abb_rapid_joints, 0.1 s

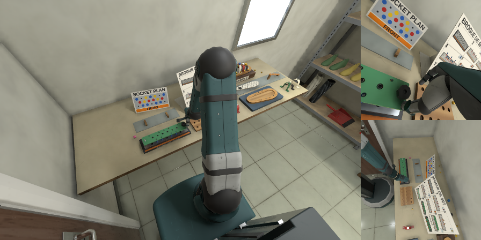R joints 17 37 126 -20 0, 529 -124 870, -1 0 -100, 96 -29 -1, 39, tips 28 8 124, 15 79 125, 6 44 74. Torso joints 676. Base. Head -23 52. Camera 10 143 1621, 57 -24 -79, -38 -92 0
MoveAbsJ [16.6,37.1,126.2,-19.9,0.1], vmax, fine, tool0;
g_MoveTo 38.7;
Set_thumb [27.5,7.6,124.2];
Set_index [15.3,79.1,125.3];
Set_middle [6.1,43.6,74.2];
Set_torso [676.3];
Set_base [0.0,0.0,0.0];
Set_head [-22.6,52.0];

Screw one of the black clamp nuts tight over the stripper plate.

MoveAbsJ [15.7,36.2,128.7,-21.5,0.0], vmax, fine, tool0;
g_MoveTo 35.5;
Set_thumb [18.5,12.6,124.2];
Set_index [15.3,79.3,125.3];
Set_middle [6.1,43.7,73.8];
Set_head [-22.5,52.0];
